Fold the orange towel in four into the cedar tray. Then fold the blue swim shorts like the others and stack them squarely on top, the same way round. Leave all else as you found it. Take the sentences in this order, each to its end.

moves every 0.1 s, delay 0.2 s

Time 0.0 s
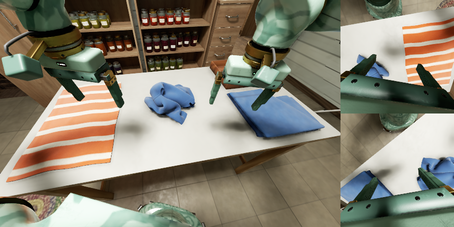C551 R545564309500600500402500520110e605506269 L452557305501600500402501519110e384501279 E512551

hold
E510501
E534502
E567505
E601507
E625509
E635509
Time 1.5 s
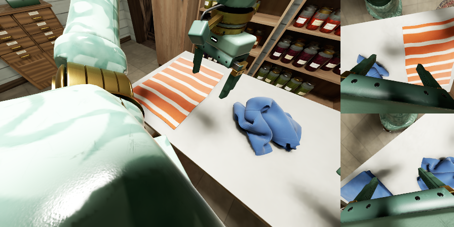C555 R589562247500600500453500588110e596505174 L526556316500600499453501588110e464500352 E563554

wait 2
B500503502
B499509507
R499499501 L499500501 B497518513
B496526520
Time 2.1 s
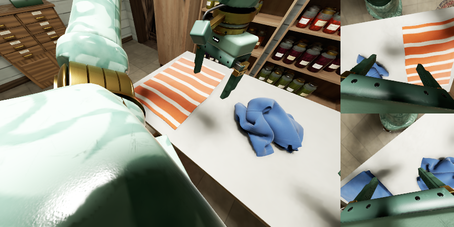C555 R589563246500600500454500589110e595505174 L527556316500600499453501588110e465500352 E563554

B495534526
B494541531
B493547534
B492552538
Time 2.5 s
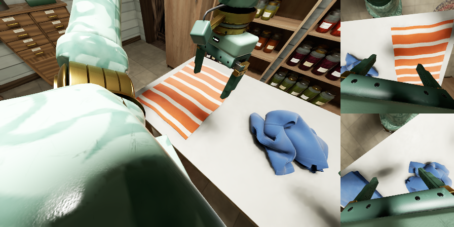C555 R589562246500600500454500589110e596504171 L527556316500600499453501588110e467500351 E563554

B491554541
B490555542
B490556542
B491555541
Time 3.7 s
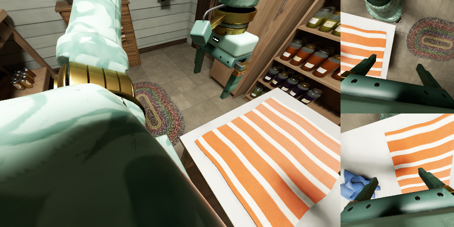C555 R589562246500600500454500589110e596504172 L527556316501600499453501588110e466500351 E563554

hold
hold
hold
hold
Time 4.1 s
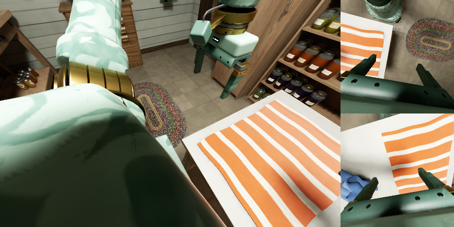C555 R589562246500600500454500589110e595504174 L527556316500600499453501588110e464500352 E563554

hold
hold
E493499
E472497
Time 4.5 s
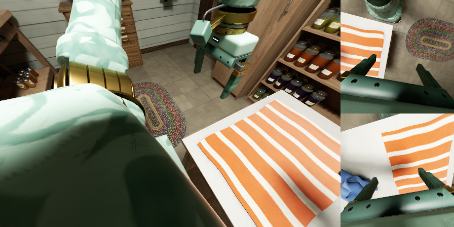C555 R589562246500600500454500589110e595504174 L527556316500600499453501588110e465500352 E563554

E440495
E405492
E376489
E358487
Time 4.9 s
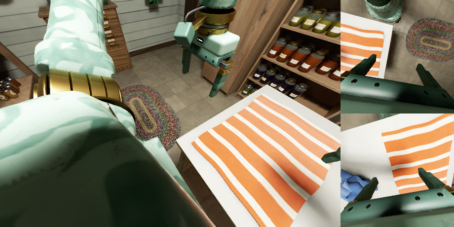C554 R587563254500600500446500584110e600505183 L519556318500600499445501584110e454500348 E558554

E353486
E361487
E381489
E413492
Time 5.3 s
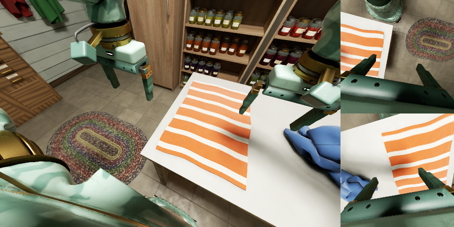C551 R558564300500600500407500536110e610506250 L465557312501600500407501536110e394501298 E522551

hold
hold
hold
hold
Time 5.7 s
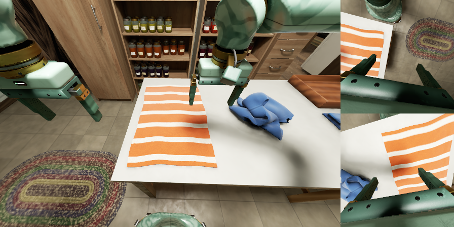C549 R529564316500600500400500501110e596506288 L438557294501600500400501500110e377501256 E501549

hold
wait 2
R500500505501500500496 L504501508501500500496e502502508
R501500513503500500488 L509503518503500500488e506505518
R501501521504500500500 L514505529504500500500e510508527
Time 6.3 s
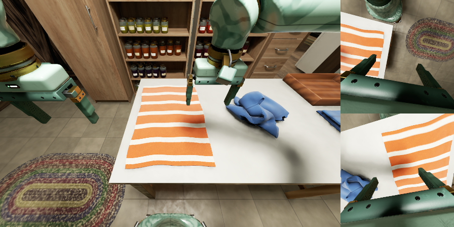C549 R528564317500600500400500499107e595506289 L438558293501600500400501499110e377501254 E500549

R501502527505500500491 L516507537505500500491e514507530
R501503529505500500500 L517508540506500499500
R501505529506500500492 L517509541506500499492
R501506530506500500500 L517510541507500500500
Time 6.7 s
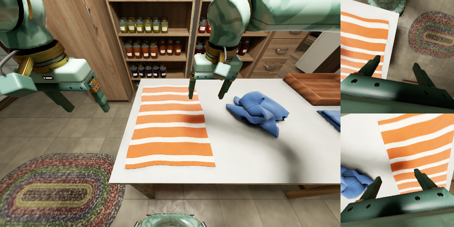C549 R528565324500600505400500499089e594507290 L442559304500600505400500499089e381503264 E500549

R501507530506500500492 L517511541507500500492
R501508530506500500500 L516512540507500499500
R501508530507500500492 L515512540507500499492
R501509530507500500500 L514513539507500500500
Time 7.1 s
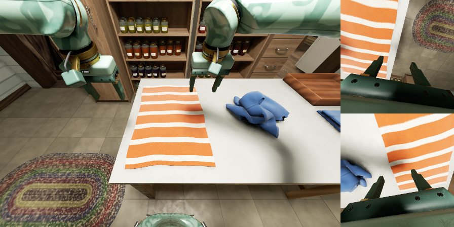C549 R528568339500599513400500499073e591509293 L449564323500599514400500499073e389505275 E500549

R501511530506500500492 L514514539507500500492
R501512530506500500500 L513514540506500499500
R501512531506499500491 L512514540506500499491
R501512531506499501500 L511515539507500500500
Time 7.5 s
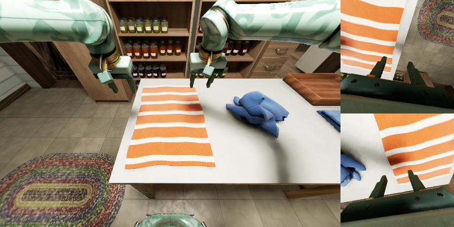C549 R529572351500598522400500499057e587512296 L455570340500598522400500499057e397509285 E500549

R501512530507500501492 L511516539507500500492
R501512530507500500500 L510516539507500500500
R501513531506500500500 L509516538507500500500
R501515531506500500500 L508517538507500500500
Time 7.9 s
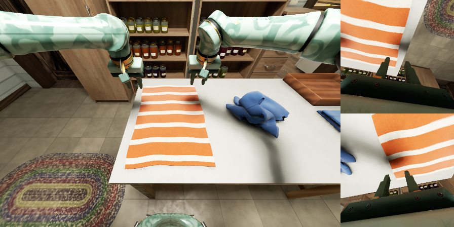C549 R529577363499596529400500498040e583517299 L459576355500596528400500498040e405515293 E500549

R502516531506500500500 L508518538507500499500
R501518531506500500500 L507519538507500499500
R501520531506500500500 L506521538507500500500
R501523531506500500500 L506523537506500500500
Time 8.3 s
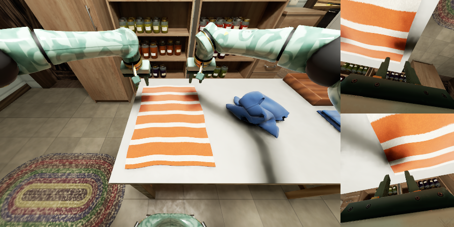C549 R530584378500593537400500498040e578524302 L462585373500593537400500498040e414523299 E500549

R501524531506500500500 L506523537506500500500
R500523529506500500500 L505521533506500500500
R500520525505500500500 L504519528506500500500
R500515519504500501500 L502515522505500500500
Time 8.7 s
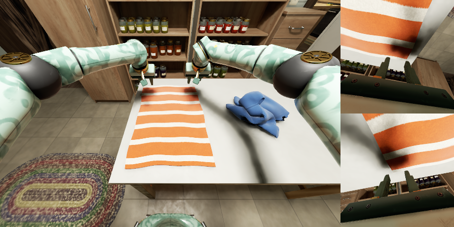C549 R530594391500590544400500498040e569533305 L464594388499590543400500499040e426534303 E500549

R500511513503500501500 L501510515
R500505507 L500504508502500500500
R499501502
hold
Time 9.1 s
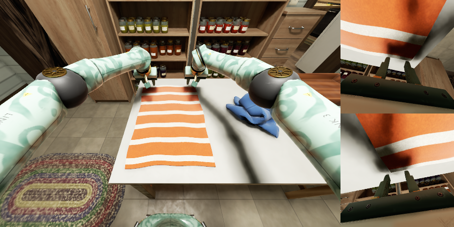C549 R530600398499588547400500498040e559542305 L465600396499588547400500499040e437542304 E500549

hold
L500499500
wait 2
R499498498
hold
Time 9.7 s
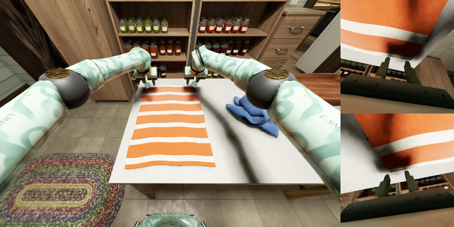C549 R530600399499588548400500498040e558542305 L465600397499588548400500499040e438542305 E500549

hold
hold
R497503499 L498503500
R494508499 L495507500
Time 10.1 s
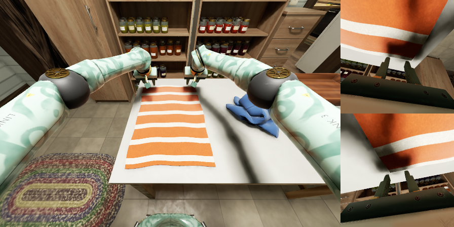C549 R530600398499588548400500498040e558542305 L465600397499588548400500499040e438542305 E500549

R492510499 L494509500
R492509499 L494508499
R495505499 L496504499
hold
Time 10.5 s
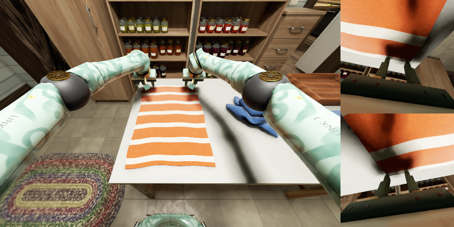C549 R527603398499588548400500498040e556544305 L463603397499588548400500499040e437544304 E500549

hold
L501500499
hold
hold
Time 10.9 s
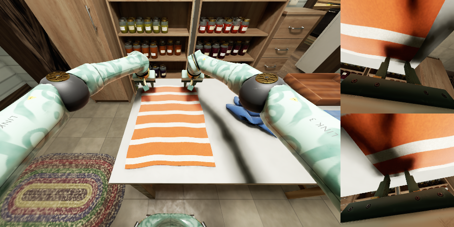C549 R526604398499588548400500498040e554545305 L463604397499588548400500499040e436545304 E500549

hold
L499498499
hold
hold
hold
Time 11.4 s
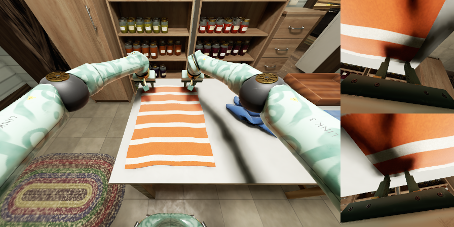C549 R526604398499588548400500498040e554545305 L462604397499588548400500499040e436545304 E500549

L501500499
R500500499 L500501499
R500502499 L500502499
R500503499 L500503499
R500503499 L500503499
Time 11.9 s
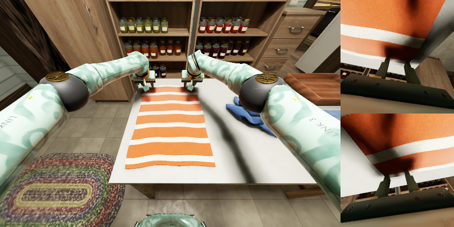C549 R526605398499588548400500498040e554545305 L462605397499588548400500499040e436545304 E500549

R500503500 L500502499
R500503500 L500502499
R500503499 L500503500
hold
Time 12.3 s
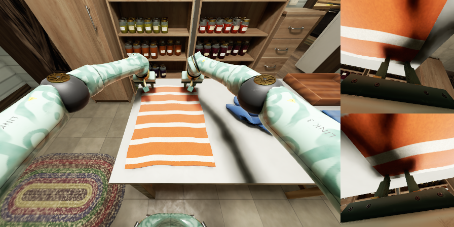C549 R526606398499588548400500498040e554546305 L462606397499588548400500499040e436545304 E500549

hold
R500503500
hold
L500503500
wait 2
R499503500500500500494 L501503500500500500493
hold
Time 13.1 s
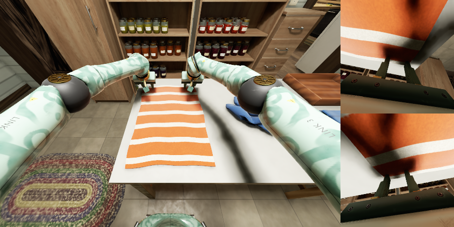C549 R526606398499587548400500498040e554546305 L462606397499587549400500499040e436546305 E500549

R499502500500500500494 L502503500500500499490
R498503500 L503503500
R498503500500500500495 L503502500
R497502500 L503503500499500500500
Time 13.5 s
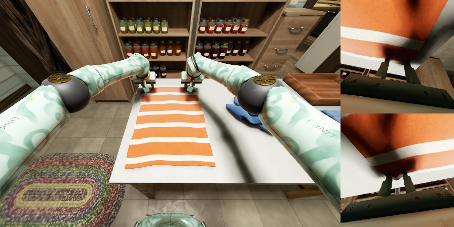C549 R526606398499587549400500498029e554546305 L463606397499587549400500499040e436546305 E500549

R498503500499500500494 L503503500499500500490
R497503500
R498503500500500500495 L502503500500500500492
R497503500 L503503500
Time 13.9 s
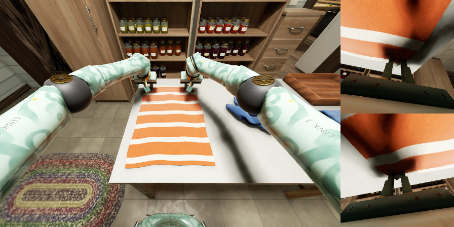C549 R525606398499587549400500498019e553546305 L464606397499587549400500499022e438546305 E500549

R499503500500501499495 L502503499500500500496
R498503500 L502503500
R498503500499500500496 L501503500499500500496
R498503500 L502503500
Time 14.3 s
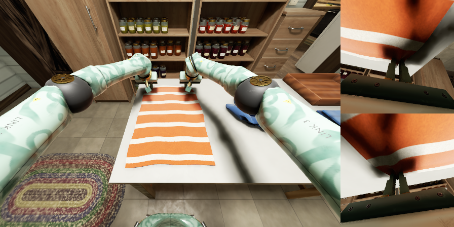C549 R524606398499587549400500498011e551547305 L465606397499587549400500499010e438546305 E500549

R499503500 L502503500
R498503499 L502503500
hold
L501503499500500500490
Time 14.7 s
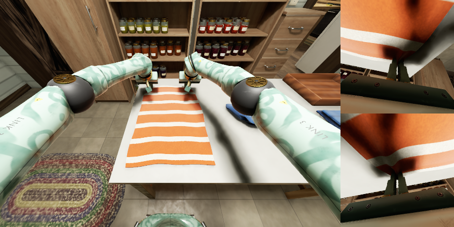C549 R523606398499587548400500498007e549547305 L466606397499587549400500499006e439546305 E500549

hold
hold
hold
hold
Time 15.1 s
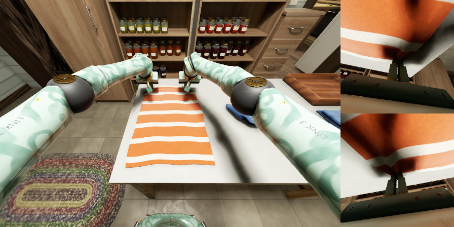C549 R523606398499587549400500498006e549547305 L466606397499587549400500499004e439546305 E500549

R500497497 L500497498499500500500
R500490495499500500500 L500490495498500500500
R501480491 L500480491498500500500
R501472486498500500500 L499472486498500500500
R501470483 L499470484498500500500
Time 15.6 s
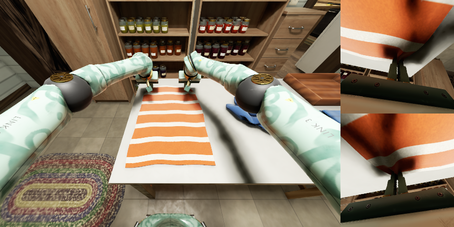C549 R523605397499588548400500498006e553545305 L466605396499587549400500498004e438545304 E500549

R500472483498500500500 L499472484497500500500
R501474482497500500500 L500474483497500501500
R501474481497500500500 L500474481497500501500
R502475479497500500500 L500474478497500500500e486477496
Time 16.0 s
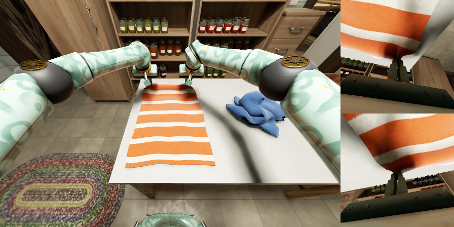C549 R523593391499589546400500498006e563534305 L467593390500589546400500498004e430537304 E500549

R501476477497500500500 L499475477496500500500e486478494
R501476476496500500500 L499476476496500500500
R501477475 L500478475497500500500
R501479474497500499500 L499480473497500501500
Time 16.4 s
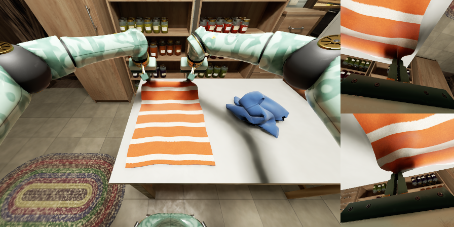C549 R523583383499590543400500498006e570526304 L467583382499591542400500498004e423528302 E500549

R501481473496500499500 L499481473496500501500
R501484472496500500500 L500483472496500500500
R502486472496500500500 L500486472496500500500
R501487471496500500500 L500488471496500501500
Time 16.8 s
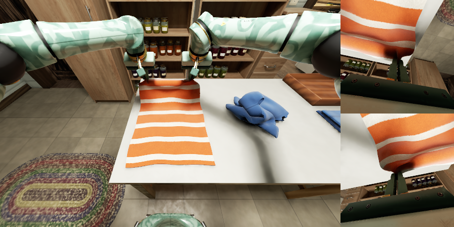C549 R523575373500592539400500498006e576518301 L467575372499592539400500498004e417522299 E500549

R501487470496500500500 L499488470495500501500
R501488469495500500500 L499488469495500500500
R502490468495500500500 L499489468495500500500
R501491467495500499500 L499491468496500501500
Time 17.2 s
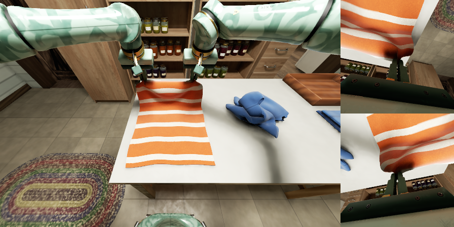C549 R524570361499594535400500498006e582512297 L468570360499594534400500498004e413516296 E500549

R501493467496500499500 L500493468496500501500
R501495468496500500500 L500495467495500501500
R502497468496500500500 L499497468495500500500
R502500468495500500500 L500501468496500500500
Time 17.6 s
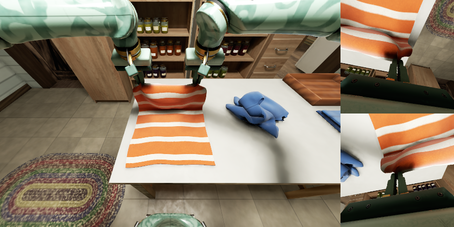C549 R524566348500596529400500498006e587508294 L468566347500596529400500498004e408511292 E500549

R501503468495500500500 L499504468496500501500
R501506468496500499500 L499506468495500501500
R501509468496500499500 L500508468495500501500
R501510469496500500500 L500511469496500500500
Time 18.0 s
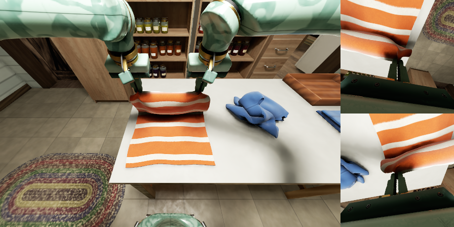C549 R525566336499597524400500498007e591506291 L469566335500597524400501498004e405508289 E500549

R501511469495500500500 L499512469496500500500
R501512470496500500500 L499512470496500500500
R501513471496500499500 L499512471496500501500
R502514472496500499500 L500514472496500501500
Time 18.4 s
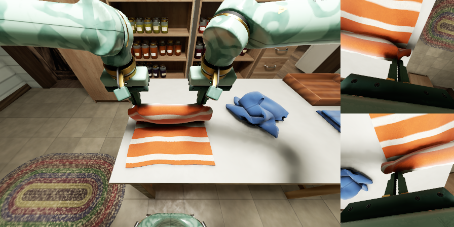C549 R525570322499598518400500499007e595507290 L469571321500598518400500498004e402507287 E500549

R501516473496500500500 L500515473
R501518474497500500500 L499517474497500500500
R501519474497500500500 L499519474496500500500
R502520474497500499500 L500521475
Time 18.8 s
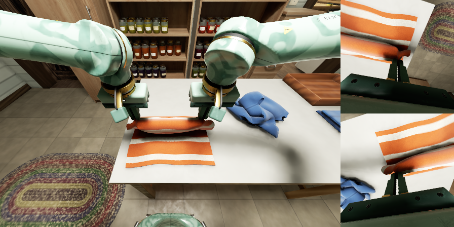C549 R526576310500599514400500499007e597510290 L470576310500599514400500498004e401508287 E500549

R502521476497500499500 L500522476497501501500
R501521478497500500500 L500521478497501501500
R501519482497500500500 L499518481497500500500
R501515486 L499515486
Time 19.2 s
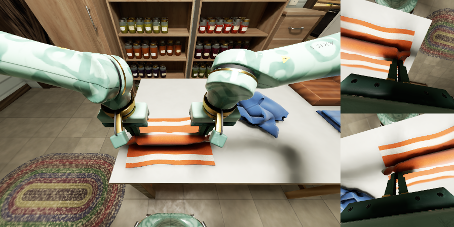C549 R526585300500599510400500499007e597514292 L470585299500600509400500498004e401511288 E500549

R501510490 L499510490
R501506494 L500506494
hold
L499500500
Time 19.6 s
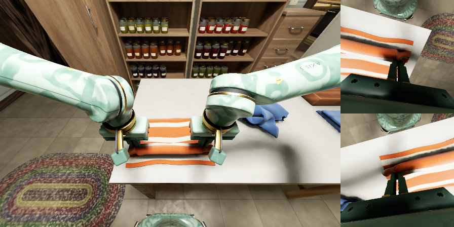C549 R526591294500600508400500499007e597518293 L470591293500600507400501498004e402513290 E500549

hold
hold
R501500500499500499500
R501500501 L500500501 B499500500
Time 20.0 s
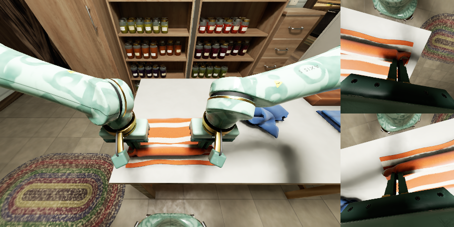C549 R526592294500600508400500499007e597518293 L470592293500600507400501498004e402514290 E500549

R500500504 L499500504 B496500500
R500499506 L499499506 B494500500
R501499508 L499499508 B492500500
R501499510 L500500511 B489500500
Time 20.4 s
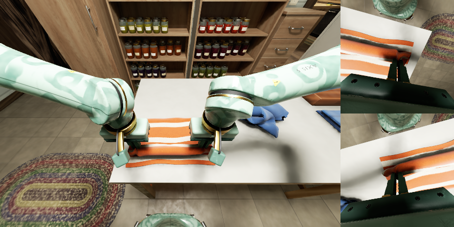C549 R526592294500600507400500499007e597518293 L470592294500600507400501498004e402514290 E500549

R501500512 L500500513 B487500500
R501499513 L500499513 B486500500
R501499515 L500499514 B485500500
R500500516 L500500516 B484500500
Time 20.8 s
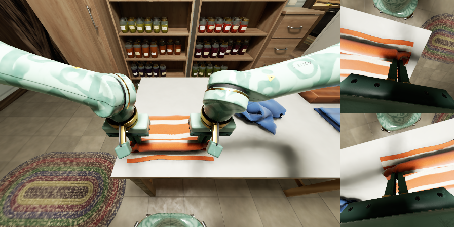C549 R526592299500600507400500499007e597518293 L470592298500600507400500498004e402515290 E500549

R500500516 L499499516 B484500500
R501499515 L499499515 B485500500
R501499515 L500500515 B485500500
R501500514500499500500 L500500514 B486500500
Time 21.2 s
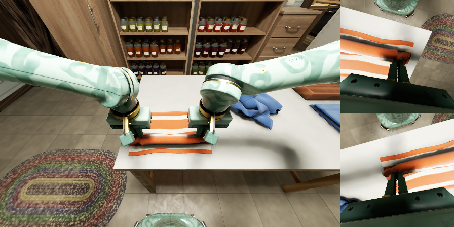C549 R526592305500600507400500499007e596518294 L470592304500600507400500498004e402516291 E500549

R500500512 L500499512 B487500500
R500500511 L500499511 B489500500
R500500509 L499500509 B492500500
R501500506 L499500506 B494500500
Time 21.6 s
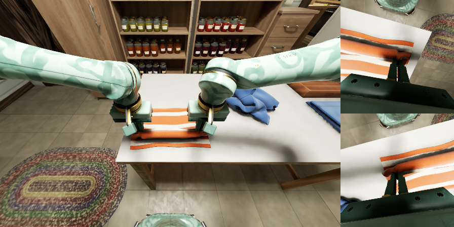C549 R526592311500600507400500499007e596519294 L470592310500600507400500498004e403517292 E500549

R501500503
L500499501
hold
hold
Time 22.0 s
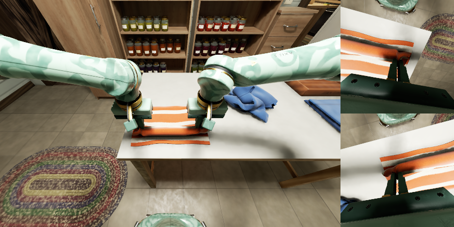C549 R526592313500600507400500498007e595519294 L470592313500600507400500498004e403517292 E500549

hold
R500494503501500500500 L500494503501500500500
R500488509502500500500 L501488509502500500500
R500481515502500500500 L501481515502500500500
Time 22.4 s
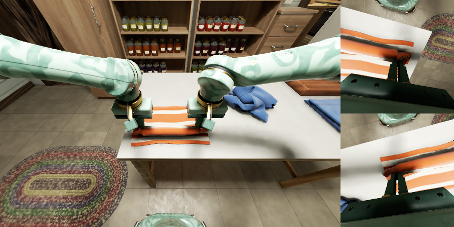C549 R526592314500600507400500498007e595519294 L470592313500600507400500498004e403517292 E500549

R500476520503500500500 L501477519503500501500
R501475522504500500500 L501475521504500500500
R501475523504500500500 L501475522504500500500
R500476523504500500500 L500476524504500500500
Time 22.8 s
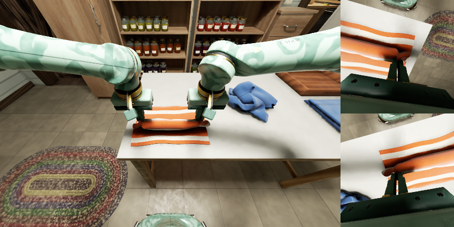C549 R526585319499600510400500499006e595515293 L470585319500600510400500498004e404514291 E500549

R500478523504500499500 L500478524504501501500
R500480524504500499500 L501479524504501501500
R500480525504500500500 L501480524504500500500
R500481525504500500500 L501482525504500500500
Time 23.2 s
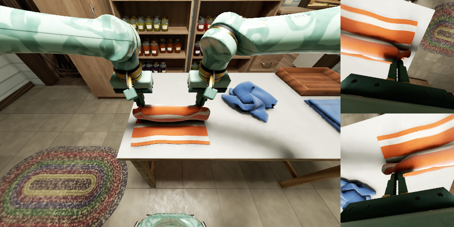C549 R526575329499599515400500499006e593511293 L470575329500599515400500498004e406511291 E500549

R500482527504500500500 L500483526504500500500
R500483530504500500500 L500484529504500500500
R500484532504500500500 L501484533504500500500
R500484535503500500500 L501484536504500500500
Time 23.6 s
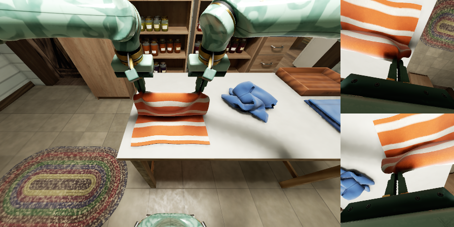C549 R526567340500598520400500499006e589508293 L470567339500598520400500499004e409509292 E500549

R500484538503500500500 L500484538504500500500
R500485538504500500500 L500485537504500500500
R500487535504500500500 L500487535504500500500
R500489529504500500500 L501489530504500500500
